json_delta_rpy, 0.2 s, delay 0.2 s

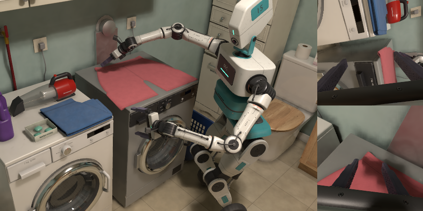R 723 -534 924, 54 -43 -72, -62 -78 0, 64. L 638 54 872, 46 -81 -37, 13 -34 93, 128. Base. Camera 965 1445 1937, -25 -79 -56, -96 25 8

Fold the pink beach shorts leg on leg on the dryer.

{"left": {"position": {"x": 0.6, "y": -18.4, "z": 3.2}, "rotation": {"roll": -1.3, "pitch": 0.0, "yaw": 0.4}}}
